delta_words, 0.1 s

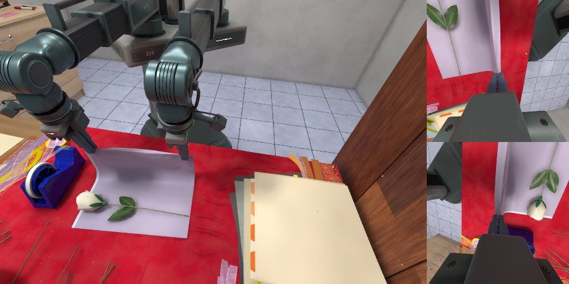R -295 388 379, 2 96 27, -5 27 -96, 2. L -55 388 366, 2 96 27, 4 -27 96, 2. Camera 1158, 3 68 73, 100 -5 0

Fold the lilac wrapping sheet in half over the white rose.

R left 1 up 1 near 15 tipaway 1 close 2 L left 1 up 1 near 15 tipaway 0 close 2
